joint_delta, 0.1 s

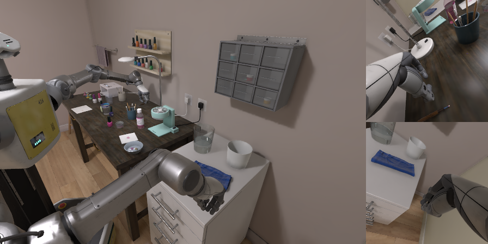R joints 58 59 -46 91 72 -63 12, 761 -310 103, 0 0 -100, 89 47 0, 0, tips 18 45 133, 25 56 136, 6 53 134, -11 56 131. L joints 15 93 -45 49 -26 72 79, 451 743 44, 0 0 -100, -72 70 0, 8, tips 17 -33 123, 18 -68 123, 6 -47 80, -11 -43 72. Torso joints 566. Camera 642 -680 603, 9 88 -46, 100 -9 3

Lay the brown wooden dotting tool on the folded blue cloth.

Rt500501500i499497499m500500500 L506489490444498487511499t500500500i500501501m500500500r500500500
